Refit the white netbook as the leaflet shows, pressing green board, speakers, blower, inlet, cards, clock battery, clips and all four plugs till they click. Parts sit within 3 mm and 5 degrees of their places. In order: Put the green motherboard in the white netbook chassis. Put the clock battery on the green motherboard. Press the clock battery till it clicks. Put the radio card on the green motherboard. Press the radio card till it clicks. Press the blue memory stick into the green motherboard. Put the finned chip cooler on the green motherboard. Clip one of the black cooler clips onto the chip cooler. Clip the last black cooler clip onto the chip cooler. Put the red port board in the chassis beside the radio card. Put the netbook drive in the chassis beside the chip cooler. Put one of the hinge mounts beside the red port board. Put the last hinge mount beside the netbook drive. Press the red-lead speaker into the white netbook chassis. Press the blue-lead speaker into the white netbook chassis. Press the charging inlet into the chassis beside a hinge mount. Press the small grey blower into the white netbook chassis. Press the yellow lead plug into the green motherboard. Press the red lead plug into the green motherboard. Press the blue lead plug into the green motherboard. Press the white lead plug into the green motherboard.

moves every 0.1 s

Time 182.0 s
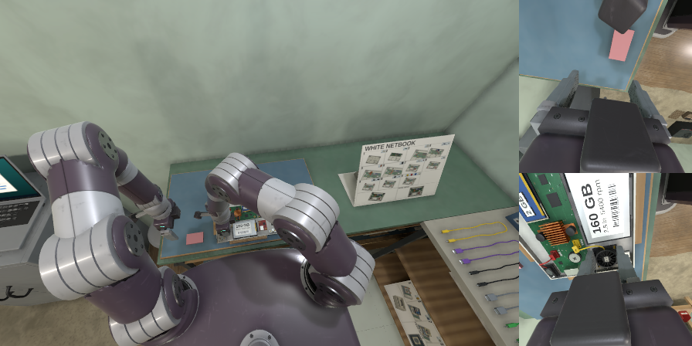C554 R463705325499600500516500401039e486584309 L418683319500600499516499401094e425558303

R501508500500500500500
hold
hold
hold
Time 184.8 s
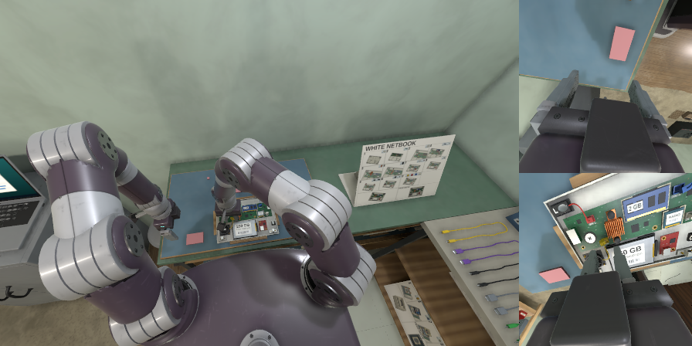C554 R469697333500600500600500509030e493578312 L418683319500600499516499401094e426558302

R503503501500487500500
R502502500
R501500500500499500500
hold
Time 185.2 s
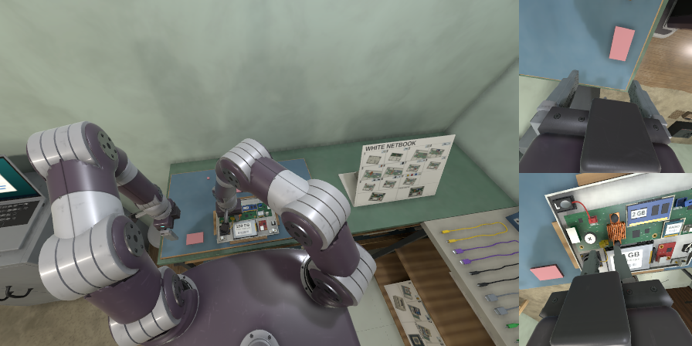C554 R469698333500600500599500517030e493579313 L418683319500600499516499401094e426558302

R501499499
hold
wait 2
R500500499500500500489
R500501499
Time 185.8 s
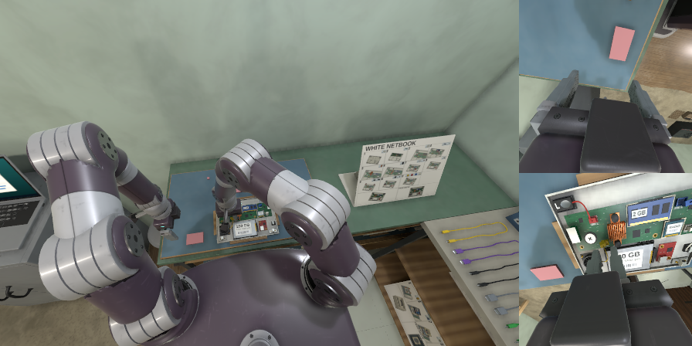C554 R469698333500600500599500517019e492579313 L418683319500600499516499401094e426558302

R500504499
R499507499
R500508499
R500507499
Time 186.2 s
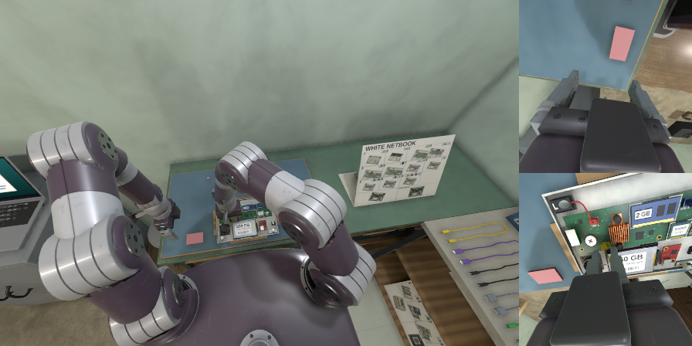C554 R469701333501600500599499517019e491581313 L418683319500600499516499401094e426558302

R501506499
R501504499
hold
hold
hold
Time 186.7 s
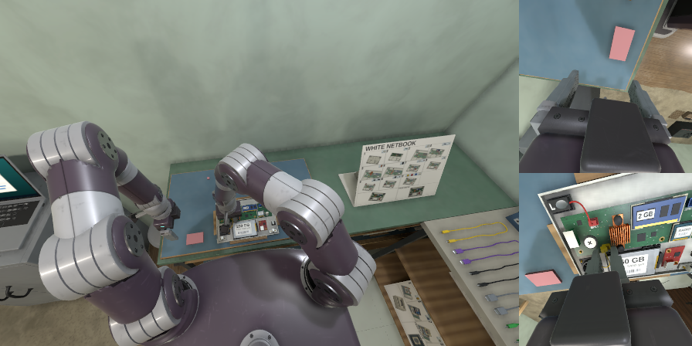C554 R469703333500600500599500517019e491583314 L418683319500600499516499401094e426558302

R501499500500500501480
hold
hold
hold
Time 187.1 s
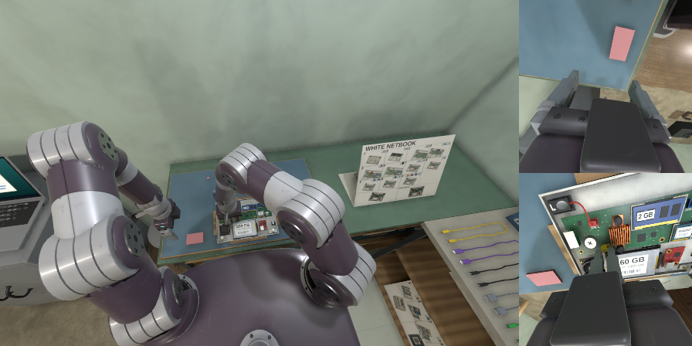C554 R469703333500600500599500517010e491583314 L418683319500600499516499401094e426558302

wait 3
R502499499
R503498499
R503498499
R503499499
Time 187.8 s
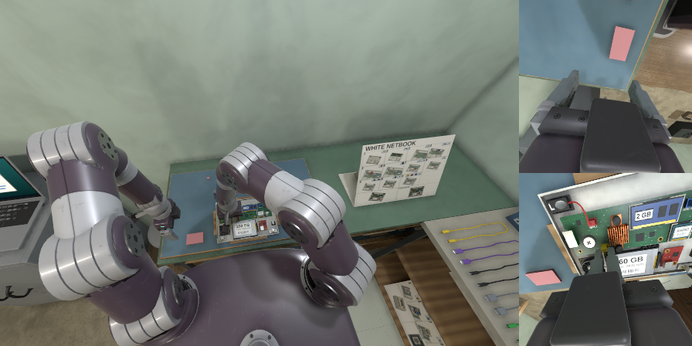C554 R469703333500600500599500517010e491582314 L418683319500600499516499401094e426558302

hold
R502501499
R501502499
R501502499
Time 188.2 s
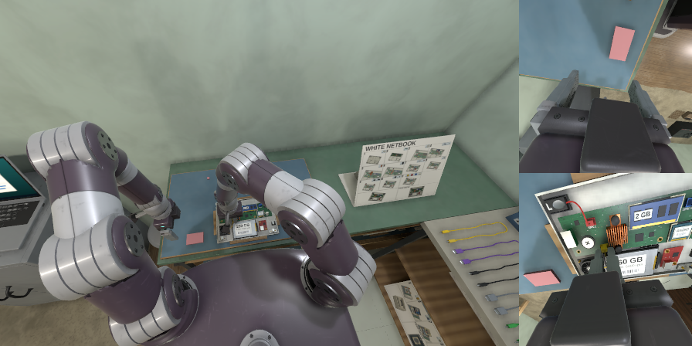C554 R470703333500600500599500517010e491583314 L418683319500600499516499401094e426558302

hold
R501502499500500500500
R501502498
R501501497
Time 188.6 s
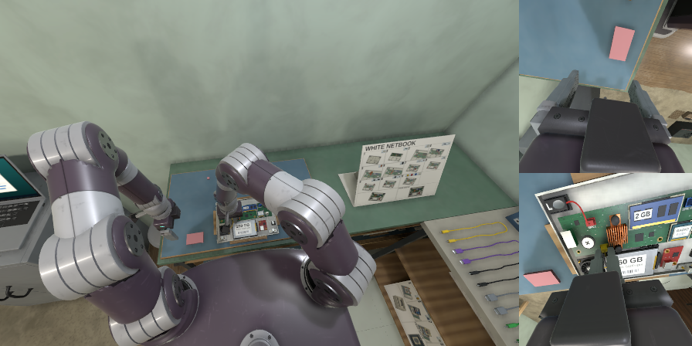C554 R470703333500600501599500516010e491583314 L418683319500600499516499401094e426558303

R502501496
R501501496
hold
R501500497
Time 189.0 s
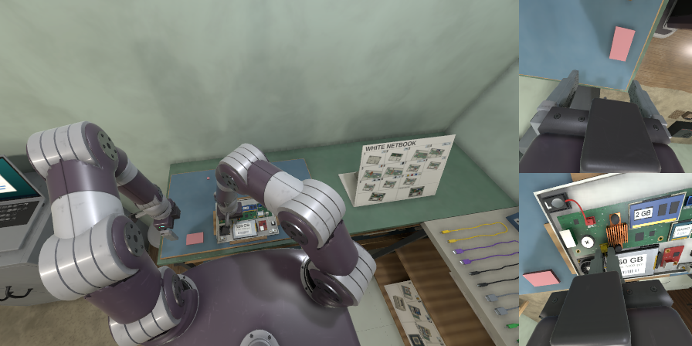C554 R470703332500600500599500517010e491583313 L418683318500600499516499401094e426558302

R501500499500500500510
R501500499500500500505
hold
hold
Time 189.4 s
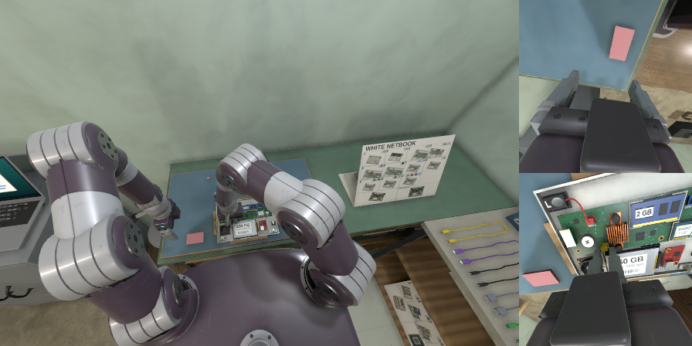C554 R470704333500600500599500517015e491583314 L418683319500600499516499401094e426558302

hold
R501499500
hold
R501498501
hold
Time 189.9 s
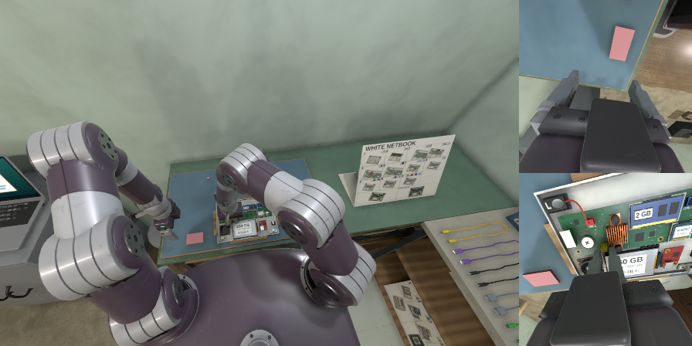C554 R470703333500600500599500517015e491583314 L418683319500600499516499401094e426558302

R501499501
R501499500
R501499500500500500485
hold
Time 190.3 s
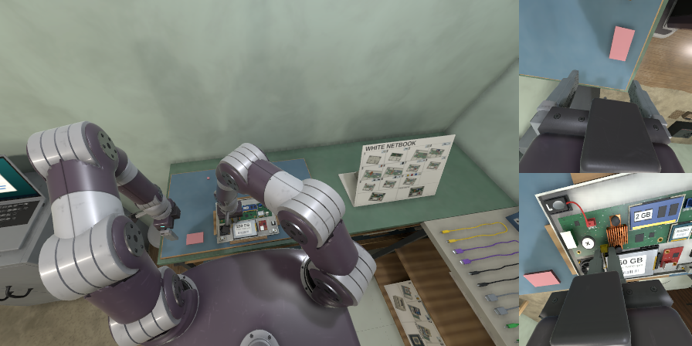C554 R470703333500600500599500517012e491583314 L418683319500600499516499401094e426558302

hold
hold
hold
hold
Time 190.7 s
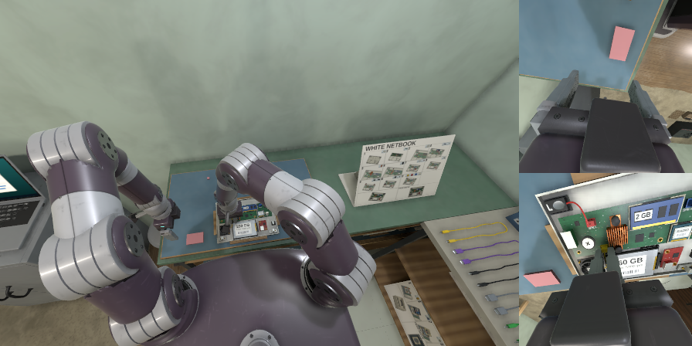C554 R470703333500600500599500517010e491583314 L418683319500600499516499401094e426558302

R501501499499500500500
R501504499498500500500
R501505499497500499500
R501507499497500499500
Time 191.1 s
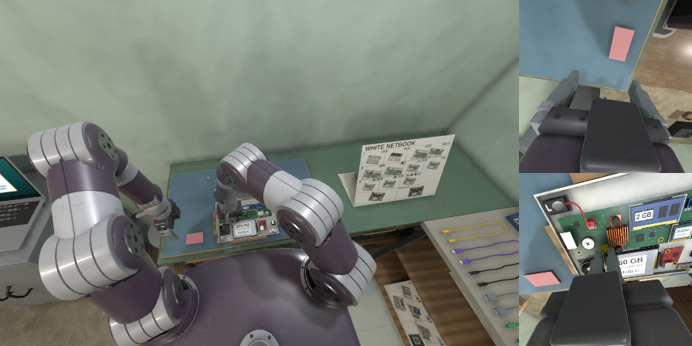C554 R469704334501600497599500516010e491584315 L418683319500600499516499401094e426558303

hold
R501507499499500500500
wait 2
R501503499
R501501499
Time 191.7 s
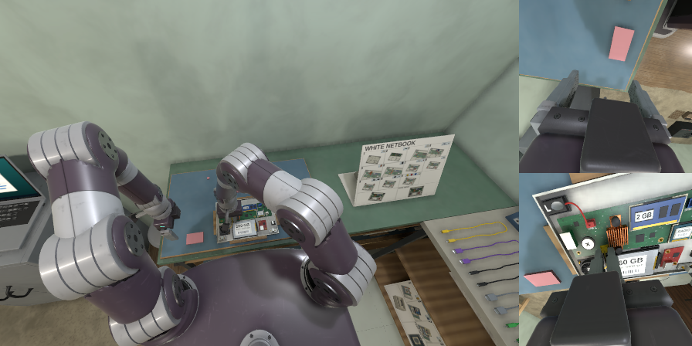C554 R469704334501600496599500516010e491584316 L418683319500600499516499401094e426558303

R501500499
R501500499500500500510
R501500499500500500504
hold
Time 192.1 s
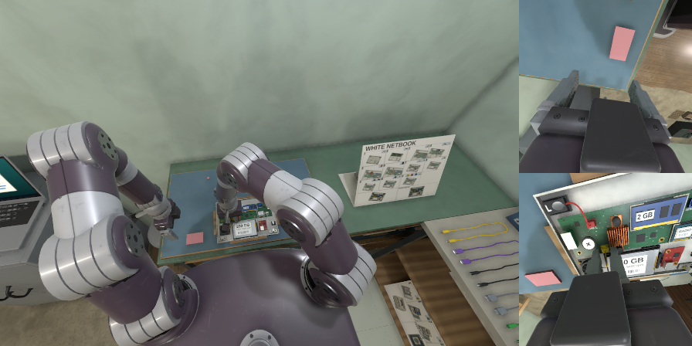C554 R469704333500600496599500516013e492584316 L418683319500600499516499401094e426558302

hold
hold
hold
hold
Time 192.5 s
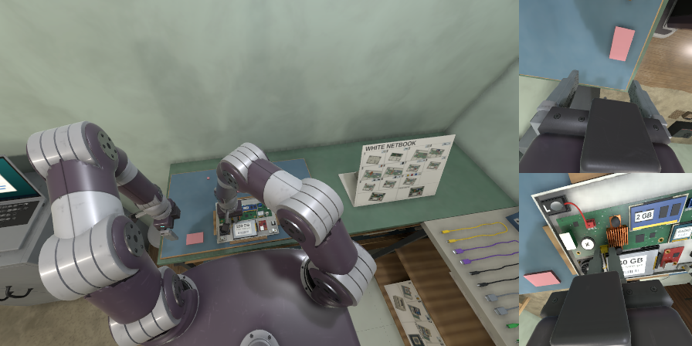C554 R470704333501600496599500516014e491584315 L418683319500600499516499401094e426558302

R500495499
R500489500
R500483501
R499482504
